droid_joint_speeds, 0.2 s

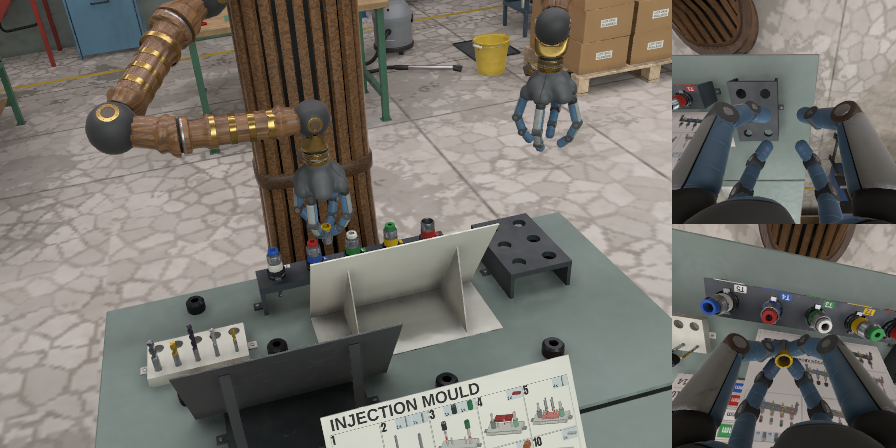R joints 41 69 -111 126 61 -86 35, 457 -69 1038, 0 1 -100, 57 82 0, 19, tips 0 -20 176, 19 0 176, 0 19 176, -19 0 176. L joints 94 106 -120 131 82 -57 -10, 397 520 1128, 0 0 -100, -71 71 0, 58, tips 0 39 179, 39 0 179, 0 -38 179, -39 0 178. Torso joints 560. Base. Camera 1788 -272 1884, -84 14 -53, 23 97 -10

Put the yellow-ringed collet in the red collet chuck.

[-0.58, -0.11, 0.18, -0.17, 0.02, -0.12, 0.36, 0.98, 0.000, 0.000, 0.000, 0.000, 0.000, 0.000, 0.000, 0.000, 0.000, 0.000, 0.000, 0.000, 0.00, 0.00, 0.00, 0.01, 0.00, 0.00, 0.00, 0.71, 0.000, 0.000, 0.000, 0.000, 0.000, 0.000, 0.000, 0.000, 0.000, 0.000, 0.000, 0.000, -0.002, 0.000, 0.000, 0.00]
